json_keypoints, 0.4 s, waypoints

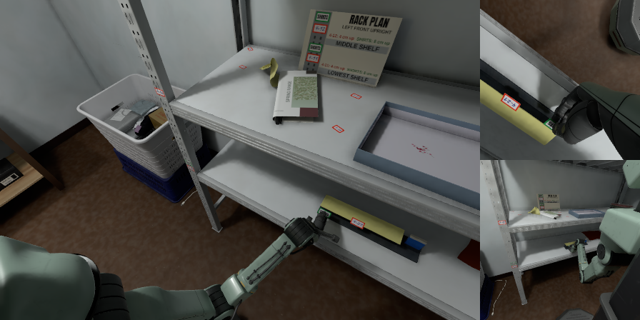R 747 -5 80, 92 29 -26, -25 -7 -97, 0, tips 20 47 148, 30 63 149, 8 63 149, -13 50 70. Camera 282 -243 962, 34 58 -74, 80 -60 -11
{"arm": {"points": [635.9, -39.9, 110.4, 749.0, -4.3, 89.2, 744.1, -5.8, 69.9], "thumb": [19.6, 47.3, 147.9], "index": [30.3, 63.2, 149.3], "middle": [7.7, 62.8, 149.1], "ring": [-13.4, 50.1, 69.9]}}

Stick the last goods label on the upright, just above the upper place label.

{"arm": {"points": [632.8, -36.5, 108.0, 746.0, 0.4, 90.4, 741.6, -0.8, 71.0], "thumb": [20.6, 53.2, 146.0], "index": [29.7, 60.4, 148.3], "middle": [7.5, 60.2, 147.7], "ring": [-13.4, 50.9, 68.0]}}
